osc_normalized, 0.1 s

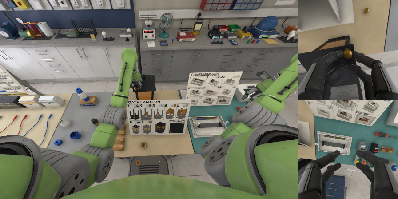R 403 -607 312, 0 1 -100, 19 -98 0, 39, tips 18 -27 147, 18 28 146, -18 28 146, -18 -28 146. L 595 74 242, 10 -1 -100, 20 98 1, 17, tips 18 15 146, 18 -18 147, -18 -7 143, -18 5 143. Base. Head -2 56. Camera 106 -6 793, 55 -2 -83, -4 -100 0

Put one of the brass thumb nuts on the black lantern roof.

[0.000, 0.000, 0.000, 0.000, 0.000, 0.000, 0.38, 0.000, 0.000, 0.000, 0.000, 0.000, 0.000, 0.000, 0.000, 0.000, 0.000, 0.000, 0.000, -0.014, -0.023, -0.001, -0.013, 0.002, -0.340, 0.97, 0.000, 0.000, 0.000, 0.000, 0.000, 0.000, 0.000, 0.000, 0.000, 0.000, 0.000, 0.000, 0.000, 0.000, 0.000, 0.000, 0.000]
